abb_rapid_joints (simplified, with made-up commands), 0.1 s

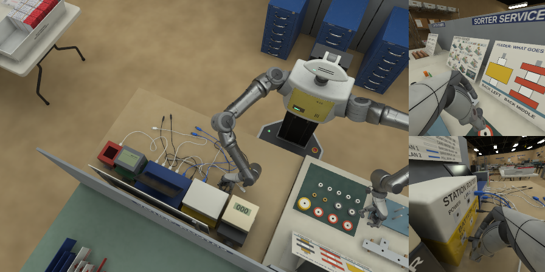R joints 89 40 -108 90 -128 86 5, 690 -237 37, 62 -2 -79, -3 -100 0, 0, tips 18 39 122, 19 60 123, 7 48 67, -11 47 59. L joints 116 104 -123 121 -127 54 -55, 559 459 223, 46 -27 -85, -50 -87 0, 12, tips 16 -31 122, 18 -71 123, 7 -47 80, -11 -43 71. Torso joints 684. Base. Camera 1136 -30 1838, -36 -24 -90, -46 89 -5
T_ROB_R: MoveAbsJ [88.7,40.2,-108.3,90.2,-127.9,86.0,5.1], v10, fine, tool0;
T_ROB_R: g_MoveTo 0.0;
T_ROB_R: Set_thumb [17.8,39.1,122.1];
T_ROB_R: Set_index [19.2,59.9,122.9];
T_ROB_R: Set_middle [7.2,48.3,67.2];
T_ROB_R: Set_ring [-10.8,47.2,59.3];
T_ROB_L: MoveAbsJ [116.0,104.4,-122.8,121.2,-126.6,54.3,-55.2], v10, fine, tool0;
T_ROB_L: g_MoveTo 11.8;
T_ROB_L: Set_thumb [16.5,-31.2,122.4];
T_ROB_L: Set_index [17.8,-71.2,123.2];
T_ROB_L: Set_middle [6.9,-47.2,79.9];
T_ROB_L: Set_ring [-10.7,-43.5,70.9];
Set_torso [684.1];
Set_base [0.0,0.0,0.0];

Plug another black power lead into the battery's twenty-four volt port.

T_ROB_R: Set_thumb [19.9,56.5,114.4];
T_ROB_R: Set_index [22.9,43.0,113.1];
T_ROB_R: Set_middle [7.2,48.8,67.0];
T_ROB_R: Set_ring [-10.8,46.2,60.3];
T_ROB_L: g_MoveTo 11.6;
T_ROB_L: Set_thumb [16.7,-31.2,122.5];
T_ROB_L: Set_index [17.8,-71.0,123.1];
T_ROB_L: Set_middle [6.9,-47.4,80.2];
T_ROB_L: Set_ring [-11.3,-43.1,70.9];
Set_base [0.1,0.0,0.0];
